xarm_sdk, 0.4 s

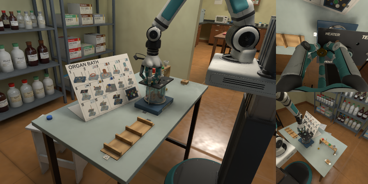R 446 126 178, -1 0 -100, -84 -55 0, 27, tips 0 -22 147, 20 -6 147, 12 17 147, -13 17 147, -20 -7 147. Base. Camera 119 1001 552, 37 -82 -43, -90 -43 5
arm.set_servo_cartesian([445.5, 126.4, 177.7, 179.8, 0.4, -56.7])
arm.set_gripper_position(143)
arm.move_thumb(0.0, -21.7, 147.0)
arm.move_index(19.5, -6.3, 146.8)
arm.move_middle(12.1, 17.3, 147.2)
arm.move_ring(-12.7, 16.8, 146.5)
arm.move_little(-19.5, -7.1, 147.3)
base.move(0.0, 0.0, 0.0)

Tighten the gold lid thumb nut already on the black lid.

arm.set_servo_cartesian([445.4, 126.4, 177.7, 179.9, 0.0, -17.0])
arm.set_gripper_position(177)
arm.move_thumb(0.0, -25.4, 147.0)
arm.move_index(23.5, -7.5, 146.5)
arm.move_middle(14.6, 20.5, 147.3)
arm.move_ring(-14.8, 19.7, 146.6)
arm.move_little(-23.8, -7.7, 147.0)
base.move(-0.2, 0.0, 0.0)
